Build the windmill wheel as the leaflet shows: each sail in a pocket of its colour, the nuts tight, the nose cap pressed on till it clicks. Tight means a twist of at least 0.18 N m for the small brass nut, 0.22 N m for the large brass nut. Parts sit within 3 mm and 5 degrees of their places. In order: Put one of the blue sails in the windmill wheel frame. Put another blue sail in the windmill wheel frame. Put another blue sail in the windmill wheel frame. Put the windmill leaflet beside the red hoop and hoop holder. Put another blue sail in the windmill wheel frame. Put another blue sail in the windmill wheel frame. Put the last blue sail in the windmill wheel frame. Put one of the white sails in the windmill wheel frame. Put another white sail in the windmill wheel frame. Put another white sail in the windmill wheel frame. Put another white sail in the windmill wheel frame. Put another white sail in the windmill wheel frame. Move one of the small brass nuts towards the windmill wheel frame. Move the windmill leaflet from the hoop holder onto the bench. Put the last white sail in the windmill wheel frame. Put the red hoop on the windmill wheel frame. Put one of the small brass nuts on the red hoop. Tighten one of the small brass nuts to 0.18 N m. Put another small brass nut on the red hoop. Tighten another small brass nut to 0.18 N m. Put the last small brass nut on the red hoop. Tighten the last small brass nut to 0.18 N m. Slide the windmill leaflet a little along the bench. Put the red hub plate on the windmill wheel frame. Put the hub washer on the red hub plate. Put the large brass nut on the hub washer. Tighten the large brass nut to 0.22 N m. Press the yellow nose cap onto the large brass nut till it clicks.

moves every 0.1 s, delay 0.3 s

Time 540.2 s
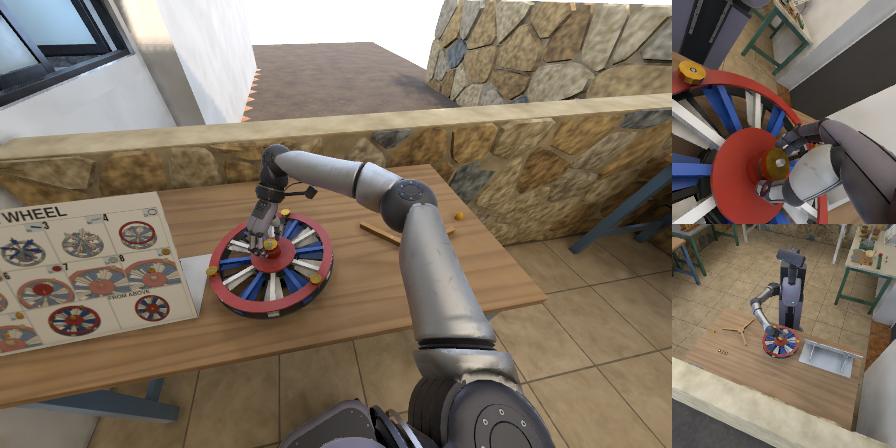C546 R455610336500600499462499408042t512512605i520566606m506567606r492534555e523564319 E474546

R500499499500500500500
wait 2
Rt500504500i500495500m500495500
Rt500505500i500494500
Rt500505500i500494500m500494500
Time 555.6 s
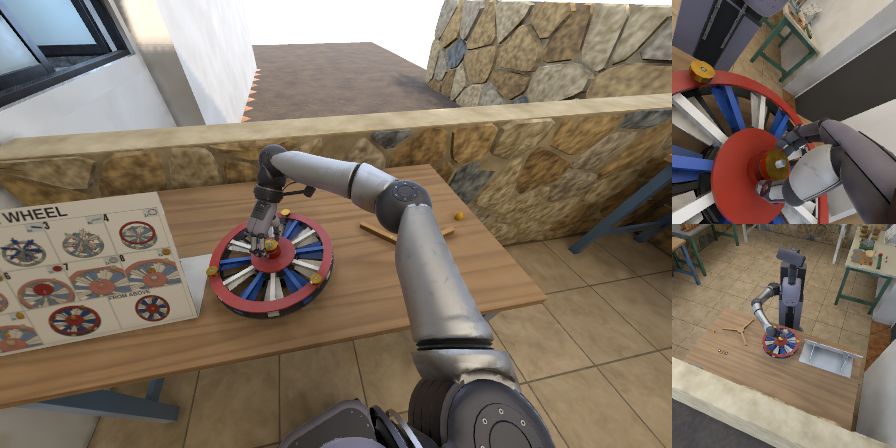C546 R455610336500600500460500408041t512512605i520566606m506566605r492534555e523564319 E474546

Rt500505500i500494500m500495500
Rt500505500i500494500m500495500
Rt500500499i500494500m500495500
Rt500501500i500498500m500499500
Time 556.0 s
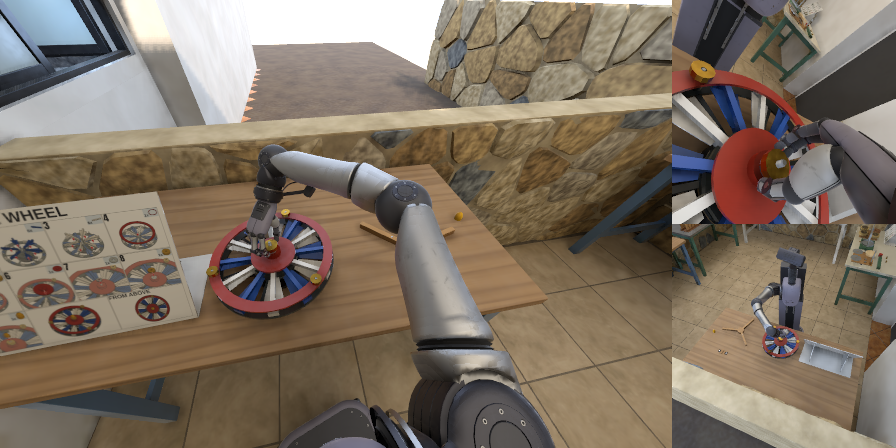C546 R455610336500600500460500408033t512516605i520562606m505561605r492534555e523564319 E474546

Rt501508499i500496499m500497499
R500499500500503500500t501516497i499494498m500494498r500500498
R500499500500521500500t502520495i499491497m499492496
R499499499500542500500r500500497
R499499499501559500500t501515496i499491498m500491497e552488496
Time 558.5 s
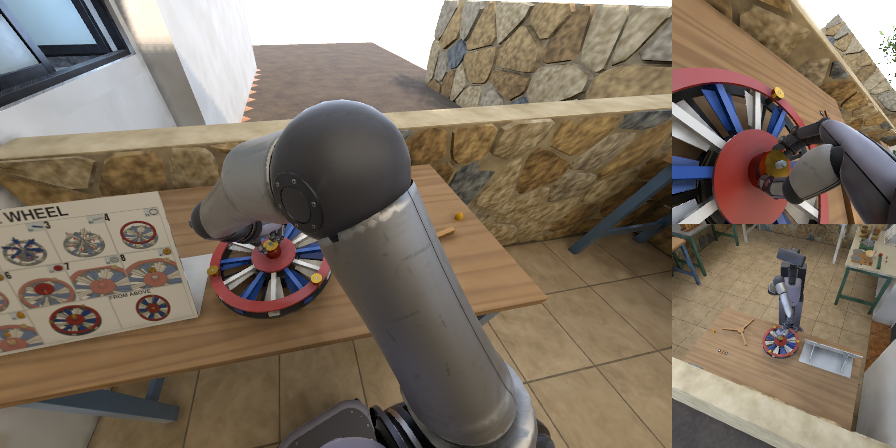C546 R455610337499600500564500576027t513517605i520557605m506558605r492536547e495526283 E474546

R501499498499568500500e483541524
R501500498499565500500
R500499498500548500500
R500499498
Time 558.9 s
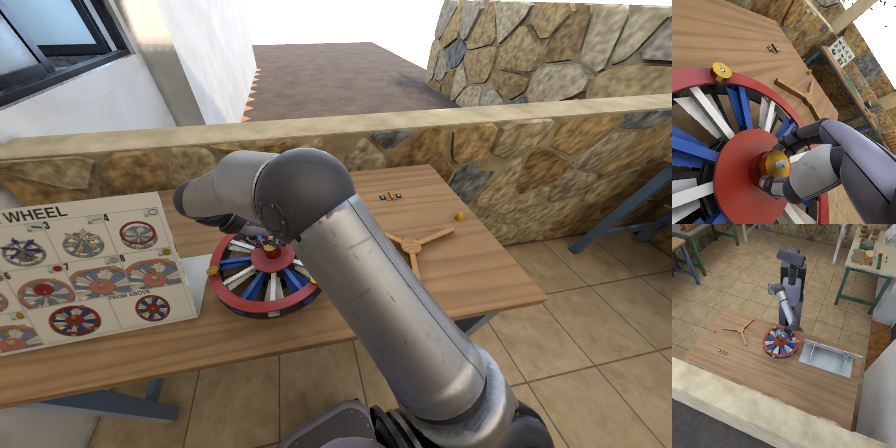C546 R455610336499600500600501509027t512518605i520557605m506559606r492536547e488539291 E474546

R500499498500510500500t502516496
Rt502513497i499494499m500494498
Rt502514497m499493498
Rt502516496i498492498m499493497
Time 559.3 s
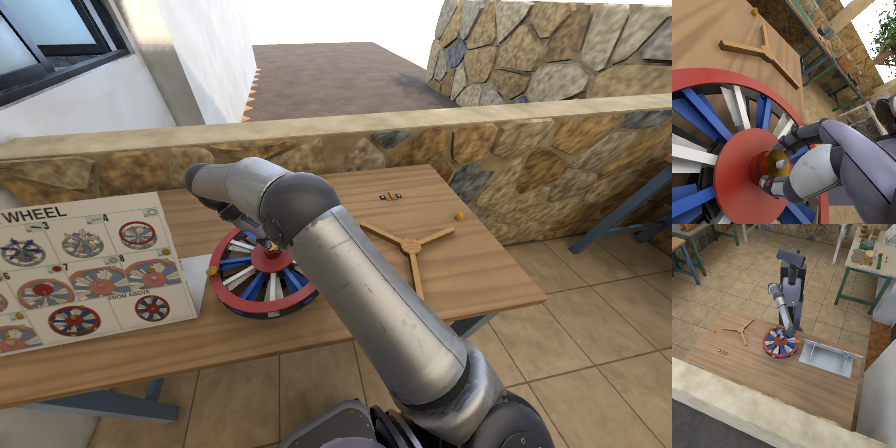C546 R455610336499600500595501468027t512518605i520557605m506559606r492536547e486546295 E474546

Rt501509499i499496499m500496499
Rt500501500i500499500m501500500
Rt500499500i500501500m501502500
Rt500498500i500503500m500503500
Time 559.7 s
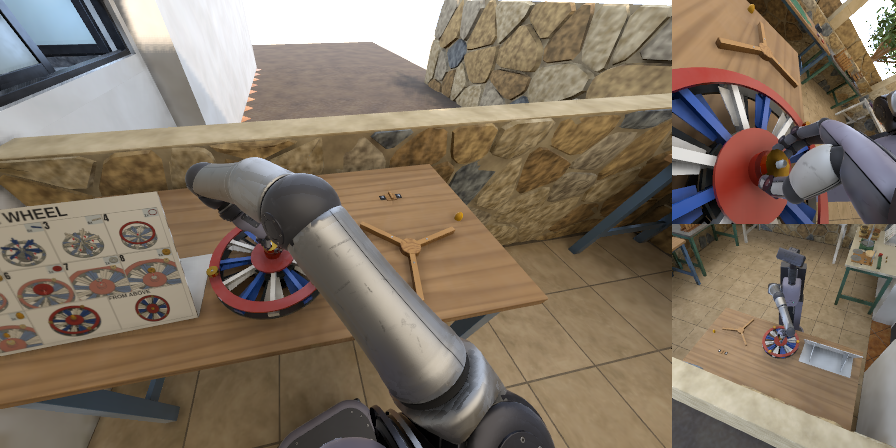C546 R455610336499600500594501467027t513518605i520557605m505559605r492536547e486546296 E474546

R500499499500490500500t500497500i500504500m500504500
R500499499500470500500t500494500i500508500m500506500r500499502
R500499499500450500500t500496500i500506500r500499504
R500499499501438500500t500499500r500499504e513464481
R500499499501433500500m499501500r500499505e523462485
R500499499500432500500r500499504
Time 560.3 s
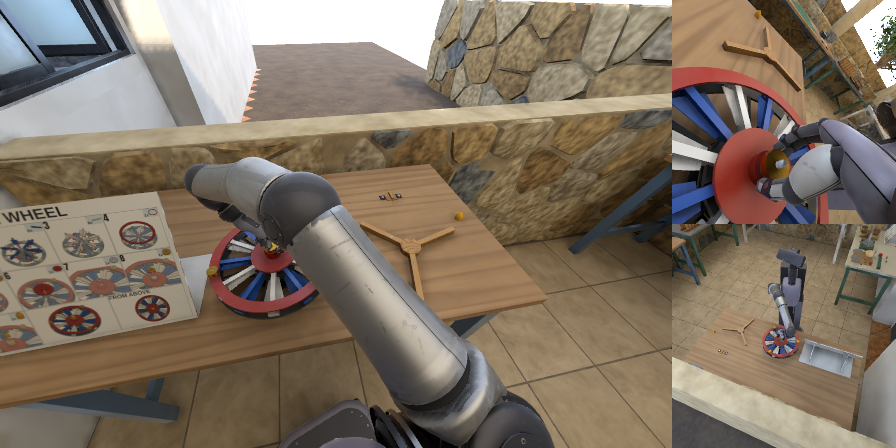C546 R455611336499600500599501484039t513512605i521564606m506565606r492536548e486542292 E474546

R499499499500432500500r500499504e534465489
R499498499500432500500
R499499498500432500500e542473496
R500499498500432500500
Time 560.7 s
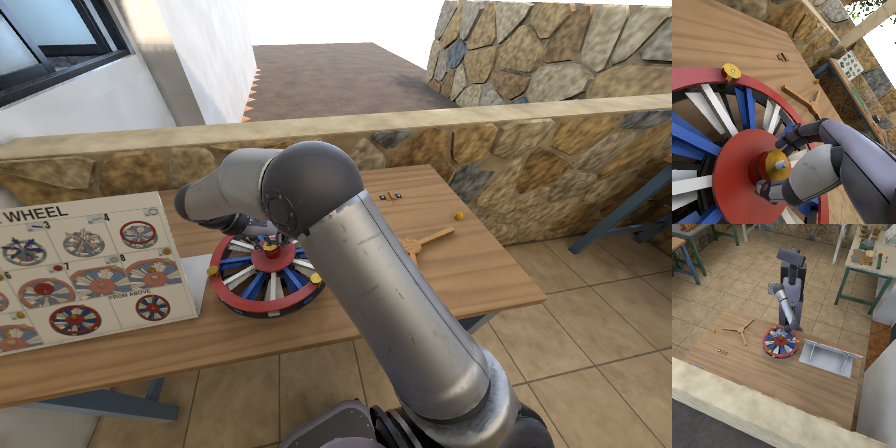C546 R455611336499600500583501556041t513512605i520566606m505566606r492534553e494530288 E474546

R500499498500433500500e550485507
R499499499500433500500
R499499499500434501500
R499500499500436501500
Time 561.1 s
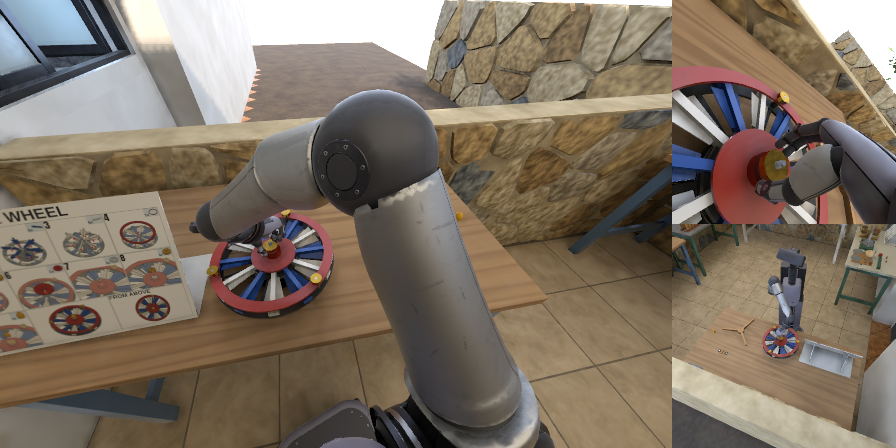C546 R455610336500600499520501598041t513512605i520566606m505566606r492534555e508522287 E474546

R500500498500439501500
R499500499500443500500
R499499499500446500500
R499499501501446500500
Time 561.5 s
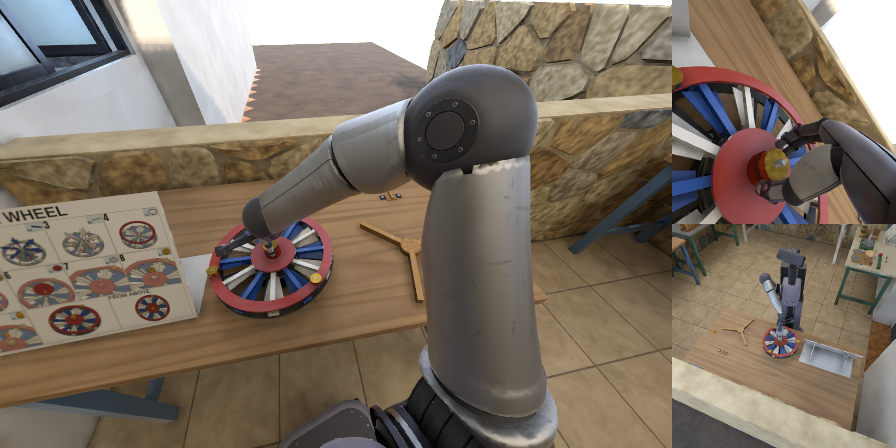C546 R455610336500600499448501585041t513512605i520566606m505566606r492534555e526523295 E474546

R501499501500445501500
R501499501500443501500
R501499500500439501500
R500500499500435501500
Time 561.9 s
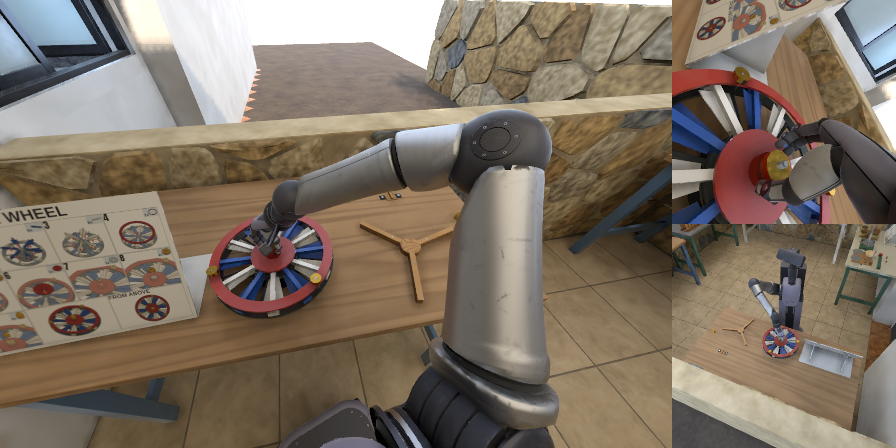C546 R454610336501600499411502546041t513512605i520566606m505566606r492534555e539535305 E474546

R500500499500432501500
R499500498500431501500e456530515
R499499498500431501500
R499499497500436501500
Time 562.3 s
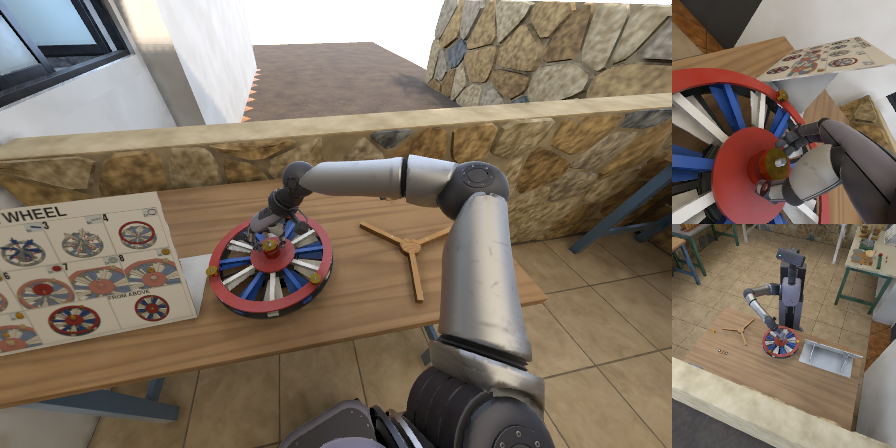C546 R455610336502600500404502472041t513512605i520566606m505566606r492534555e541558317 E474546

R499499498500455501500
R500499498500476500500
hold
hold
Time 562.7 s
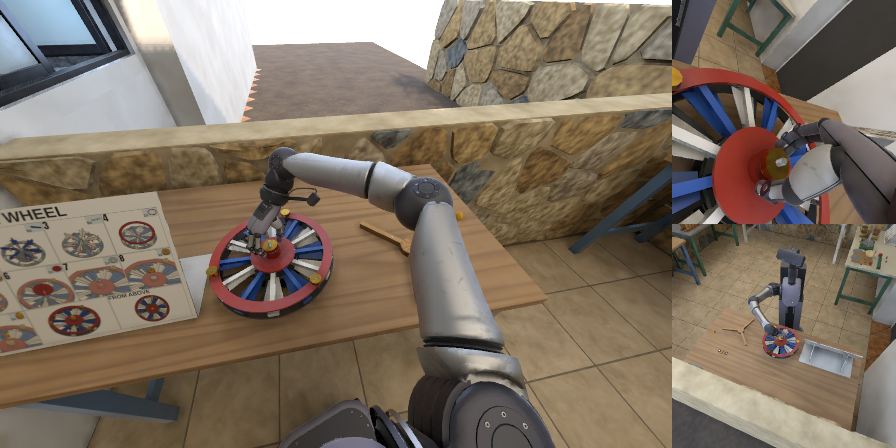C546 R455610336500600500443500418041t513512605i520566606m505566606r492534555e528563319 E474546

hold
Rt500501500i499499500m500499500
Rt500505500i499495500m500495500
hold
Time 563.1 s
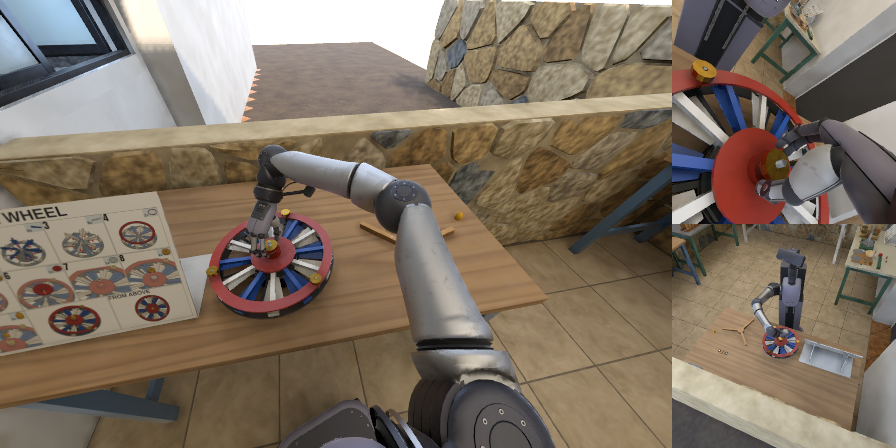C546 R455610336500600500461500408041t513512605i520566606m505566606r492534555e523564319 E474546

Rt500505500i500494500m500494500
Rt500505500i500494500m500494500
Rt500505500i500494500m500494500
Rt500504499i500498499m500498499
Rt500510498i500495499m500496498r500500499
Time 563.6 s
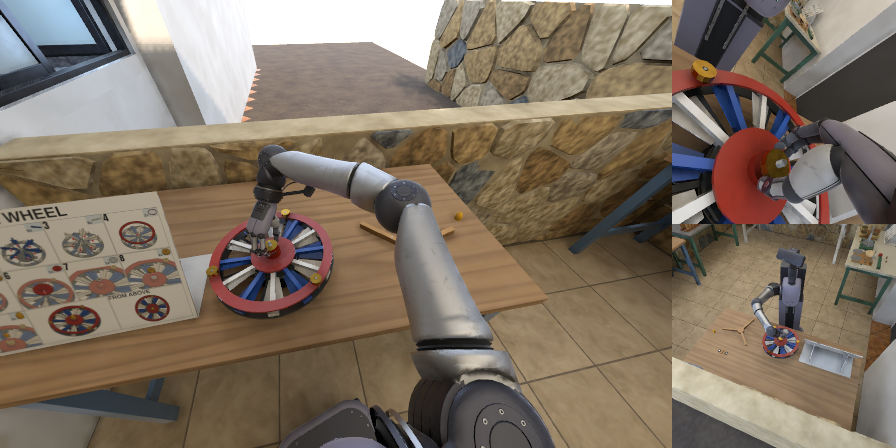C546 R455610336500600500461500408031t513517605i520561606m505561606r492534555e523564319 E474546

R499500500500503500500t501517496i499493498m500493497r500500497
R499499499500521500500t501518495i499491498m500492497
R499499499500542500500t501519495i499490498m500490497e541494499
R499499499500559500500t501518495r500500498
R499499500500566500500r500500498
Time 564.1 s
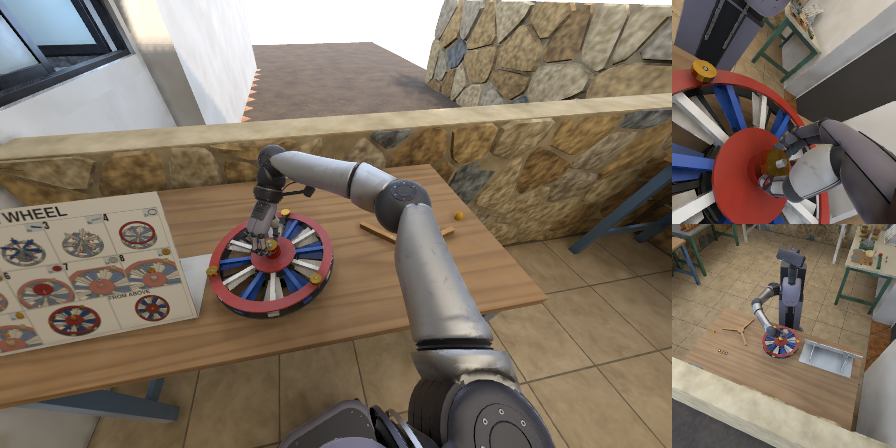C546 R455610336500600500459500409027t513519605i520559606m505559605r492534553e524564319 E474546

R499499500500568500500r500500498
R499499500500568501500e536468483
R499499500500565501500i498490497r500500498
R498499499500561501500e500443473
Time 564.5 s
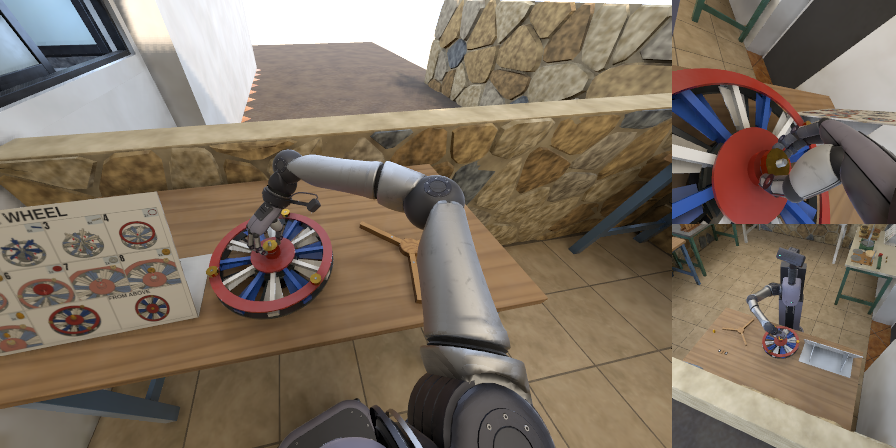C546 R455611336502600500413501450027t513519605i521559606m506559605r492534551e540559317 E474546

R498499499500557501500
R499499499500555501500i498491498r500501499
R500499500500555500500
R501499500500558500500e419436433
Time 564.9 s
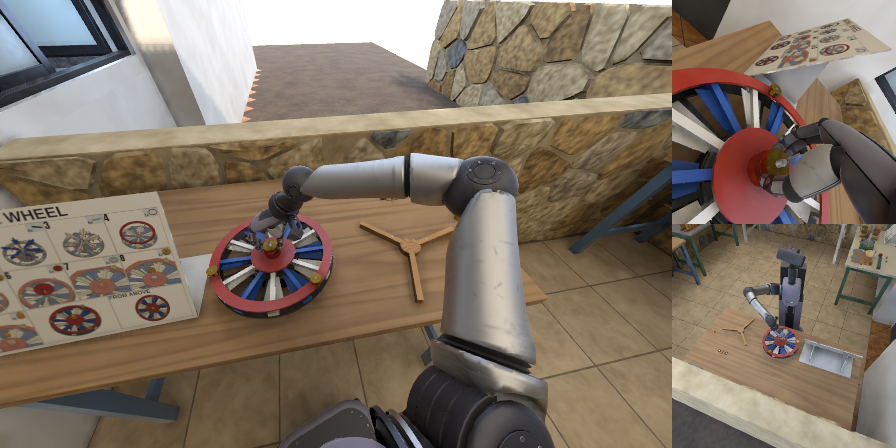C546 R454611336501600500401501513027t513519605i521558605m505559605r492534549e545548312 E474546

R501499501500561500500
R501499501501564500500t504519495r500501499
R501499501501567500500e436494459
R501499500501568499500
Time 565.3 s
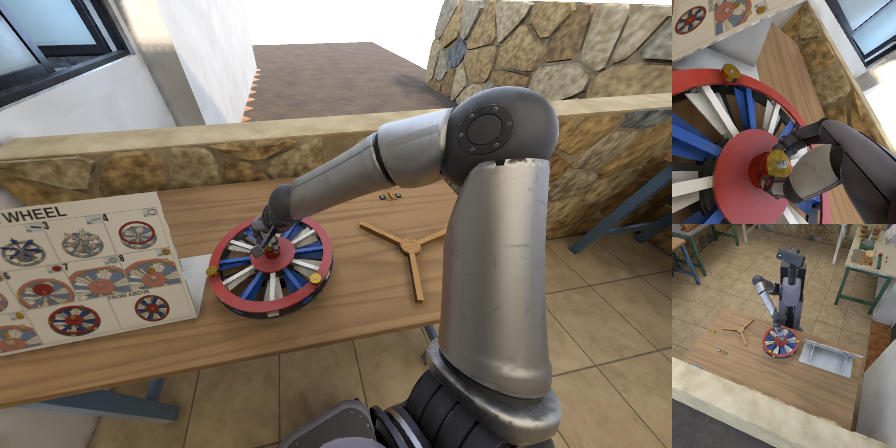C546 R454611336500600498433501574027t512519604i520558605m505559605r492535548e520520290 E474546

R501499500501568499500e456515490
R500499499500568499500e466521507
R500499499500568500500e471527518
R500499499500568500500e476532526
